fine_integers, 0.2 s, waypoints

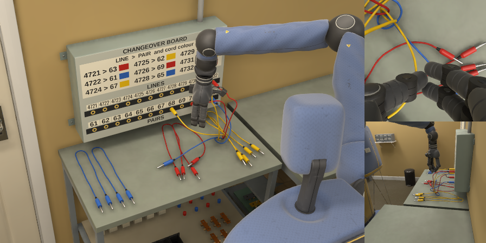R 824 -209 162, 3 3 -100, -76 64 0, 0, tips 0 -8 176, 15 8 178, -15 7 178. Base. Camera -484 616 1312, 69 -40 -60, -48 -88 3
82418,-20871,16232,-13100,28169,219,0,0,-818,17592,1517,817,17763,-1517,658,17760,0,0,0

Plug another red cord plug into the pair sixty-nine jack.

82133,-20655,15972,-14080,27703,260,0,0,-1418,17592,1517,1417,17763,-1517,1358,17760,6,8,1
